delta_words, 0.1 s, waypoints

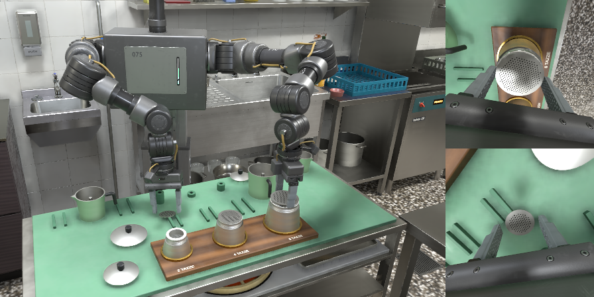R -156 690 1050, 8 98 -17, -99 9 6, 65. L 195 596 994, 0 100 0, 23 0 -97, 81. Base. Camera 727, 1 41 91, 100 -3 0

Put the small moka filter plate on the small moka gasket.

R down 7 near 1 tipaway 0 L down 4 ccw 1 close 7 B500500500
